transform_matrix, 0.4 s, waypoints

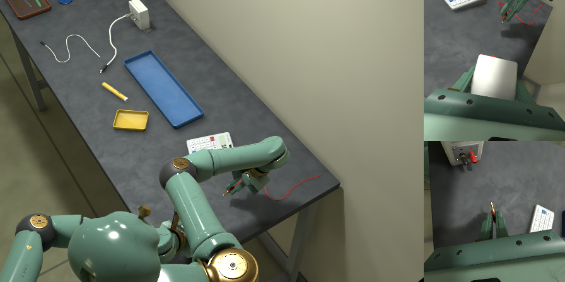R 457 -406 65, 21 46 -87, 84 38 40, 8. L 361 -256 52, 40 -58 -71, -83 -56 -1, 75. Base. Camera -378 -28 1414, 59 -22 -78, -35 -94 0
right matrix: -0.508 0.837 0.205 0.457 0.806 0.378 0.455 -0.406 0.303 0.397 -0.866 0.065; gripper: 0.008
left matrix: 0.391 -0.829 0.399 0.361 -0.589 -0.559 -0.584 -0.256 0.707 -0.007 -0.707 0.052; gripper: 0.075
base: 0.000 0.000 0.000

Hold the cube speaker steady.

right matrix: -0.642 0.728 0.240 0.428 0.725 0.475 0.499 -0.364 0.249 0.494 -0.833 0.052; gripper: 0.000
left matrix: 0.392 -0.829 0.399 0.361 -0.589 -0.559 -0.584 -0.256 0.707 -0.006 -0.707 0.052; gripper: 0.065
